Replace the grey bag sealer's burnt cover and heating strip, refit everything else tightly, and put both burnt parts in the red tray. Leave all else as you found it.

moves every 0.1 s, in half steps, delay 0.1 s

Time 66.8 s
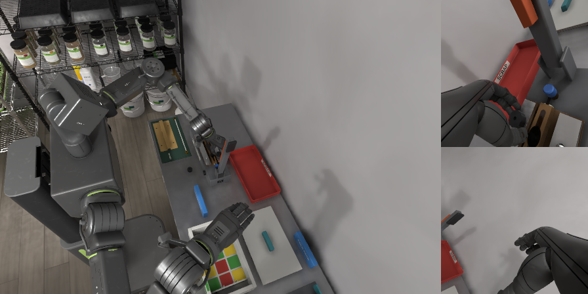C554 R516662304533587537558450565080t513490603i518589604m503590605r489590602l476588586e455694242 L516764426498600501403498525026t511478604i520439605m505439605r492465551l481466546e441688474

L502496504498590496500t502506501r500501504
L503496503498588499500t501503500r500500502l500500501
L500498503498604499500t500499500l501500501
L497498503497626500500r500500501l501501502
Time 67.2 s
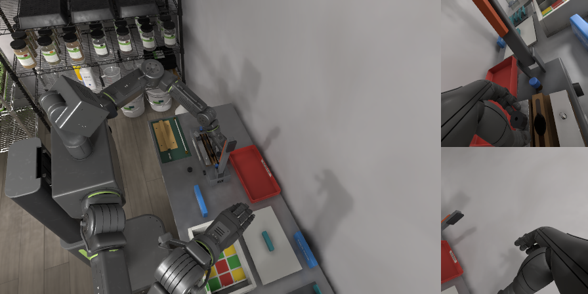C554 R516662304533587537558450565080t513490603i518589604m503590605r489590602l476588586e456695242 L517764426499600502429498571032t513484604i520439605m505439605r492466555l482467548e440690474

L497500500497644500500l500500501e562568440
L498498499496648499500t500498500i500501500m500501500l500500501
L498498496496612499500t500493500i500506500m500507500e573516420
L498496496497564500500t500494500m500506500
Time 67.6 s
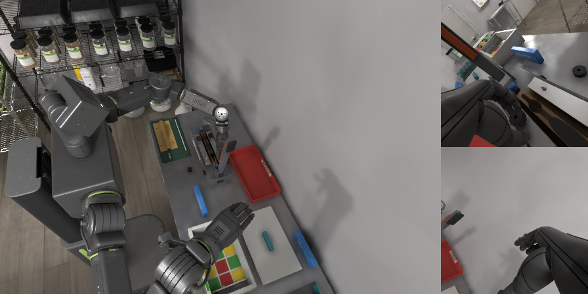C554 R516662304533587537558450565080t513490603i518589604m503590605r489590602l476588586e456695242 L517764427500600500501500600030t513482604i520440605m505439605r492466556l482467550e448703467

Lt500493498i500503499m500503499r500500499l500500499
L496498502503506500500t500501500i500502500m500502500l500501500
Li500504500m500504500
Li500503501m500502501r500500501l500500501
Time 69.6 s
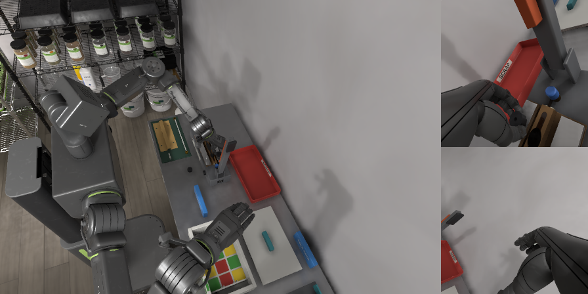C554 R516662304533587537558450565080t513490603i518589604m503590605r489590602l476588586e456695242 L516764426499600500400499506016t511475604i520447605m505445605r492466548l482466544e442686473

L499498502500410497500t499497499i499502499m501502499r501501500l500501500
Lt498501500i499500500m501499500r501501501
Lt499501500i500499500m500498500l500501501
L496498502502512501500t500501500i500498500m500498500
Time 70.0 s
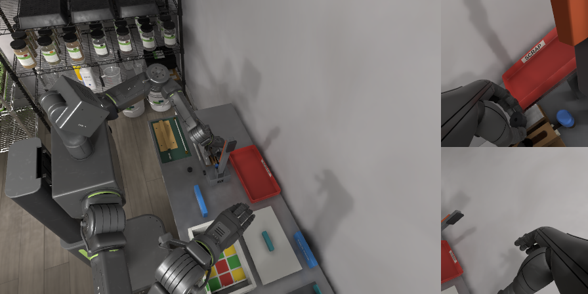C554 R517662303533587537558450565080t513490603i518589604m503590605r489590602l476588586e456695242 L517764426500600500409500459020t510477604i520446605m506444605r492467548l482467544e447691469

L496500502502558501500t500502500i500497500m500498500e478488520
L496500502500598500500t501505500i500494500m500496500r500500501l501500501
L496500505499616502500t502505500r500500503
L495500503497616500500t502506500i500497500l500499503
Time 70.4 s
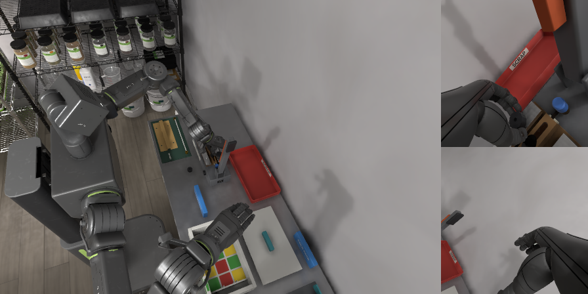C554 R517662304533587537558450565080t513490603i518589604m503590605r489590602l476588586e456695242 L517764426499600501400499492025t511478604i520441605m506440606r492467549l482467545e444690471

L496498505498608499500t502507501l500500503
L500496503500598497500r499499503e496496502
L502496504498590496500t502508501
L502496504498588499500t501504501r499499503l500500501
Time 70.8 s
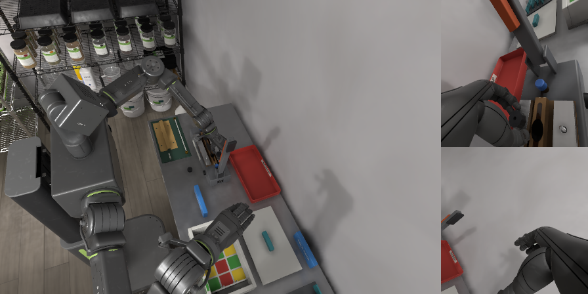C554 R517662304533587537558450565080t513490603i518589604m503590605r489590602l476588586e456695242 L516764426499600502414498551032t513483604i520439605m506439606r492466553l482467548e441685473

L499498504497604500500t500499500r500500502l500500501
L497498503497626500500l500500501
L498500499497642500500t499497500l500500501e563566438
L498498496496648499500t500497500m500502500l500500501
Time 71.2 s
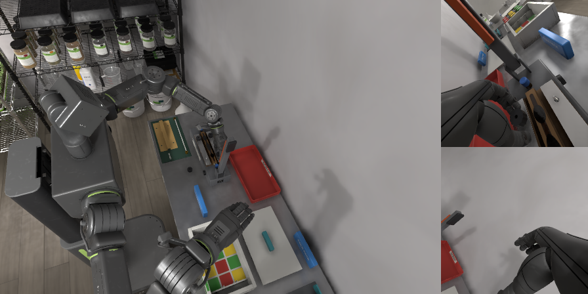C554 R516662304533587537558450565080t513490603i518589604m503590605r489590602l476588586e456695242 L517764427499600502460498591032t513484605i520439605m506439606r492466555l482467549e442698473

L498498496496612499500t500492500i500506501m500506500e573514420
L497496497498566499500t500494500i500510501
Lt500494500i500507501m500506500
Lt500495500i500504500m500506500
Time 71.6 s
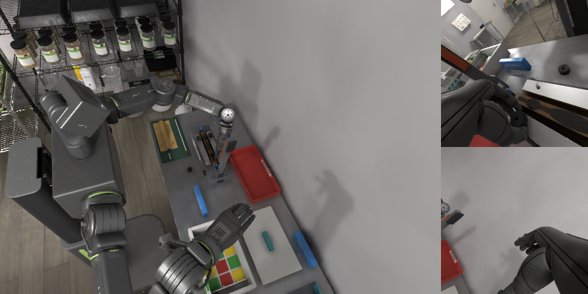C554 R517662303533587537558450565080t513490603i518589604m503590605r489590602l476588586e456695242 L517764426500600500518501598021t513478605i520445606m505444606r492466555l482467550e453703461

Lt500493498i499505498m500503499
L497500503t501485495i499510496m499507496r500500498l501500498
Lt502479492i498513495m499510495
Lr500500497
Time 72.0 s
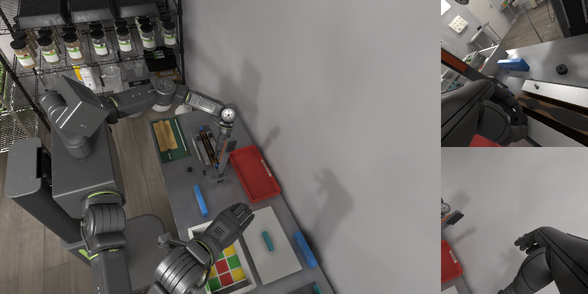C554 R516662304533587537558450565080t513490603i518589604m503590605r489590602l476588586e456695242 L517764426500600500519500598017t513475604i520445606m505446605r492466554l482467549e453703461

L497498500500480500500t502485495i498511497m500508497l500500498
L497498500500436500500r500500498
L497498503501390498500r500500498l500500498e435476573
L496498502501362498500t502484495i498511497r500500498
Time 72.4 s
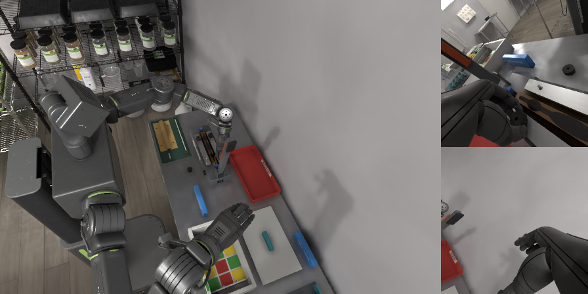C554 R517662304533587537558450565080t513490603i518589604m503590605r489590602l476588586e456695242 L517764426500600501500499600017t512475604i520446606m505447605r492466552l482467546e451702463

Re502500501 L496498502498360499500t502482494i498513496m500508497r500500498l501499498e441430557
L496498502497380497500t503480493i497514495m500510496r500500498
L497498500495402496500t503479492i497515495r500500498l500499498
L496498499497418497500r500499498
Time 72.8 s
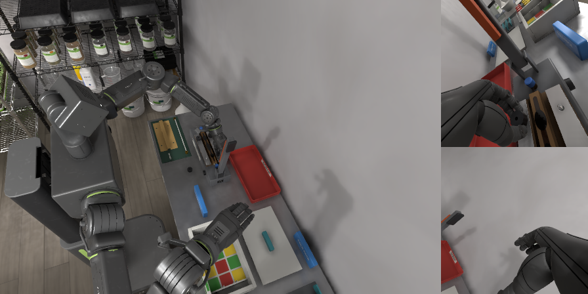C554 R516662304533587537558450565080t513490603i518589604m503590605r489590602l476588586e456695242 L517764426499600502431498573016t512475604i520446606m505447605r492466549l483466544e441693473

L493498499498422499500i498514495e512432479
L493500499499418502500e501498498
L496498499500410500500
L497498500500398497500t507479492r499499499
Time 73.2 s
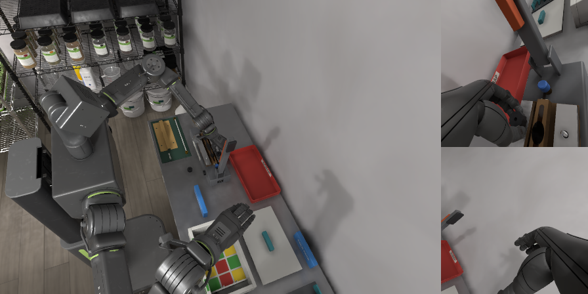C554 R517662303533587537558450565080t513490603i518589604m503590605r489590602l476588586e456695242 L517764426498600501406498534016t509475604i520447605m505446605r492465548l482465543e442681471

L497498500500378497500
L497496500500376497500t505486496i498509497m500507497r500499500
L497496500500410497500t500497499i499503499m500502499r501500500
Lt498501500i500499500m500499500r501501500
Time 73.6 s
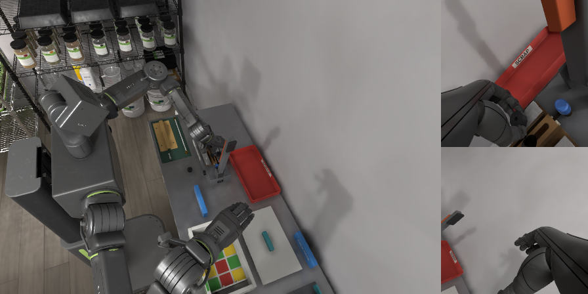C554 R516662304533587537558450565080t513490603i518589604m503590605r489590602l476588586e456695242 L517764426499600499405499470017t511475604i520446606m506446605r492465547l482465543e445689471

L497498500t499501500m500499500r500501500
L496498502502512501500t500501500i500498500m500498500
L496500502502556501500t500502500i500498500m500498500e479490519
L496500502502598501500t501505500i500494500m500494500r500500502l500500501
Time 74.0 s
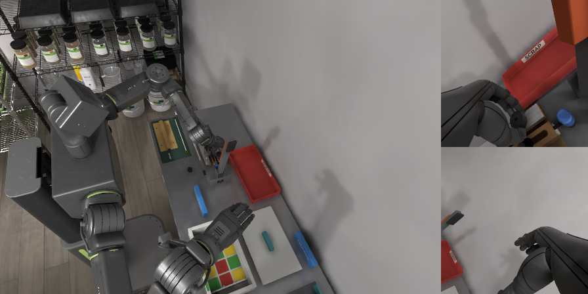C554 R516662304533587537558450565080t513490603i518589604m503590605r489590602l476588586e456695242 L517764426500600500407500463021t509477604i520444606m506443605r492465548l482465543e447691469

L496500502500616500500t502505500r500501503l501502502
L495500503497614500500t503505501m500497500l500501504e477462515
L496498505497604500500t503506501r500500505l500501503
L499496504498596499500t503506501r500500504e495496503
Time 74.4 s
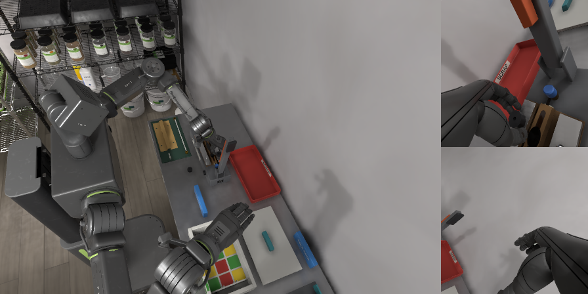C554 R516662304533587537558450565080t513490603i518589604m503590605r489590602l476588586e456695242 L516764426498600501403498525027t511478604i520439606m506438606r492466551l482467546e441687473

L503496503498590496500t503507501l500500501e490548512
L502498504497586497500i500501500r500500502l500500501
L499498504498602499500t499500500l500500501
L497498503498622499500t499498500l500500503
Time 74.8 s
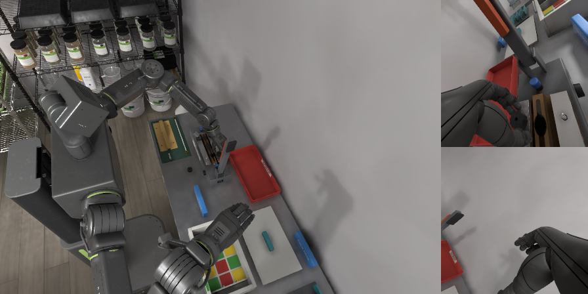C554 R516662304533587537558450565080t513490603i518589604m503590605r489590602l476588586e456695242 L517764426499600501428499570034t514485605i520439606m506438606r492466555l482467548e440690474

L498498499498642499500
L497500497497650500500t500498500i500503500m500502500e585546412
L498498496497618500500t500493500i500507500m500507500
L497496497497570500500m500508500
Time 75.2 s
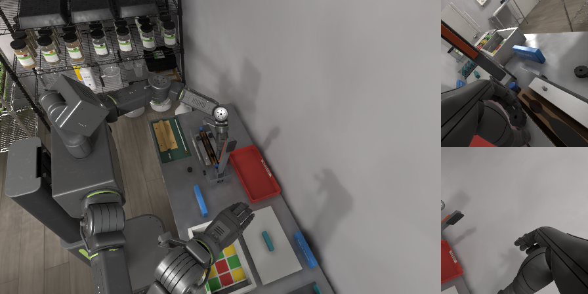C554 R516662304533587537558450565080t513490603i518589604m503590605r489590602l476588586e456695242 L517764427500600501499499600030t513482605i520441606m506439606r492466555l482467550e447703467

Lt500494500i499507500
Lm500505500
Lt500493498i499505498m499503498l501500499
Lt501484495i499509497m499507496r500500498l501500498
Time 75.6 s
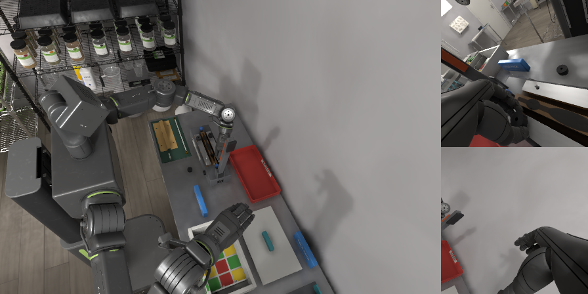C554 R516662304533587537558450565080t513490603i518589604m503590605r489590602l476588586e456695242 L517764426500600499519501598020t513478605i520446606m506445606r492466555l482467550e453704461

Lt502477491i498512495m499511494
Lt502479492r500500497l500500498
L497498500501486498500t501479492i498513495m500512495l500500498
L499498502501442498500i498513496r500500498e467484542
L499498502501396498500r500500498l501500498
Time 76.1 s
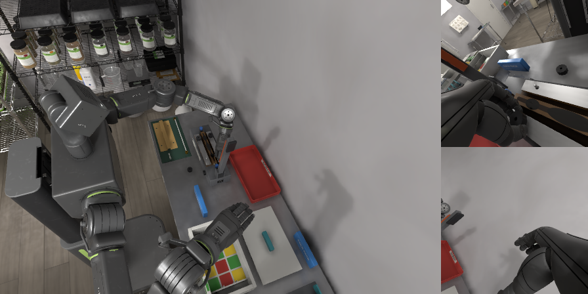C554 R516662304533587537558450565080t513490603i518589604m503590605r489590602l476588586e456695242 L517764426500600500518500598016t513475604i520447605m505446605r492466552l482467548e453704461

L497498503500362500500
L496498502498358499500m499511496r500500498l500500498e437434562
L496498502497374497500
L497498500497396497500r499500498l500500498
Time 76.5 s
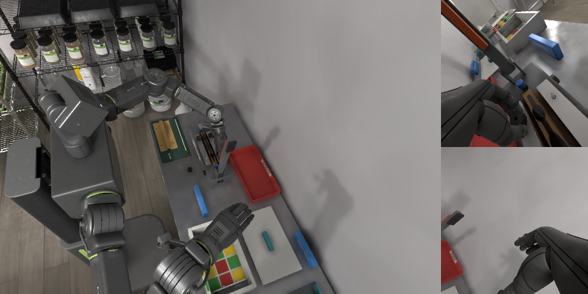C554 R516662304533587537558450565080t513490603i518589604m503590605r489590602l476588586e456695242 L517764426499600502453498588016t513475604i520447606m505446605r492466550l483467546e442698472

L497498500497412497500e505412488
L494500500498414499500e504456493
L496500499498410499500e495520506
L497498500498400499500r500499499l500499499
